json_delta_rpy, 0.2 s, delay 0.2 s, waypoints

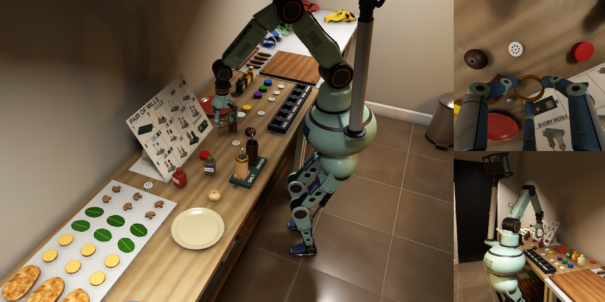R 467 115 107, 1 1 -100, 99 15 1, 48, tips 0 -31 147, 26 15 146, -30 17 146. Base. Camera 377 1540 1088, 4 -78 -63, -100 -4 -1

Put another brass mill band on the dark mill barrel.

{"arm": {"position": {"x": -26.7, "y": 34.2, "z": 31.3}, "rotation": {"roll": 0.0, "pitch": 0.2, "yaw": 5.5}, "grip": 0.24, "thumb": {"thumb_x": 0.0, "thumb_y": 11.2, "thumb_z": -3.6}, "index": {"index_x": -13.6, "index_y": -7.4, "index_z": -5.1}, "middle": {"middle_x": 13.2, "middle_y": -7.4, "middle_z": -4.5}}, "base": {"forward": -0.6, "left": 0.9, "turn_left": -0.1}}
